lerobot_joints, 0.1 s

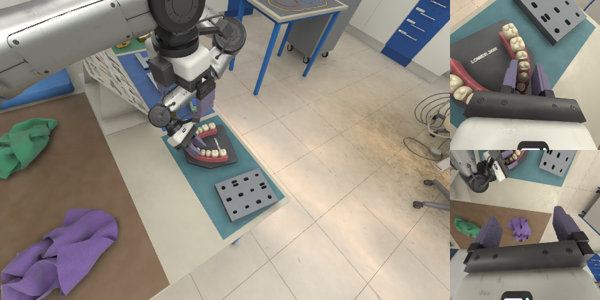R joints 92 12 -78 88 -88 96 -18, 519 39 400, 2 11 -99, 100 8 3, 94. L joints 71 24 -124 110 9 -94 -49, 473 135 67, 78 26 -57, 32 -95 0, 28. Torso joints 441. Base. Camera 761 -172 676, -29 50 -82, 75 65 13
{"right_j1.pos": 92.5, "right_j2.pos": 11.9, "right_j3.pos": -78.2, "right_j4.pos": 88.2, "right_j5.pos": -87.8, "right_j6.pos": 96.1, "right_j7.pos": -17.8, "right_grip.pos": 100, "left_j1.pos": 70.6, "left_j2.pos": 23.9, "left_j3.pos": -124.1, "left_j4.pos": 109.7, "left_j5.pos": 9.2, "left_j6.pos": -93.8, "left_j7.pos": -48.7, "left_grip.pos": 30, "t1.pos": 440.6, "forward.pos": 0.0, "left.pos": 0.0, "turn_left.pos": 0.0}

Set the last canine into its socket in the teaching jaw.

{"right_j1.pos": 92.5, "right_j2.pos": 11.9, "right_j3.pos": -78.2, "right_j4.pos": 88.2, "right_j5.pos": -87.8, "right_j6.pos": 96.0, "right_j7.pos": -17.8, "right_grip.pos": 100, "left_j1.pos": 72.8, "left_j2.pos": 25.0, "left_j3.pos": -123.0, "left_j4.pos": 113.1, "left_j5.pos": 10.8, "left_j6.pos": -95.4, "left_j7.pos": -50.0, "left_grip.pos": 30, "t1.pos": 440.6, "forward.pos": 0.0, "left.pos": 0.0, "turn_left.pos": 0.0}
